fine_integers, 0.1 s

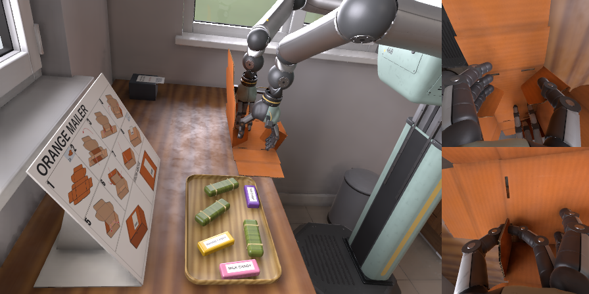R 543 -202 826, 2 -14 -99, -6 99 -14, 0, tips 0 -21 143, 23 80 144, 0 -7 140, -23 79 144. L 514 15 848, 14 -11 -98, 98 -11 15, 79, tips 0 49 145, 23 -48 146, 0 -47 147, -23 -47 146. Base. Camera 702 893 1336, -7 -85 -52, -99 1 12
54283,-20193,82601,-971,31178,-2143,0,0,-2109,14308,2303,8031,14369,0,-713,14013,-2303,7947,14412,51418,1498,84776,22194,19669,424,7918,0,4944,14536,2303,-4752,14643,0,-4743,14666,-2303,-4731,14638,0,0,0

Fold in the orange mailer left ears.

54123,-20336,81836,-1153,31199,-2513,0,0,22,13395,2303,7836,14469,0,-3055,12160,-2303,7836,14469,51956,-1312,84696,22891,18768,35,7984,0,4958,14435,2303,-4704,14640,0,-4780,14665,-2303,-4619,14640,6,-6,-6
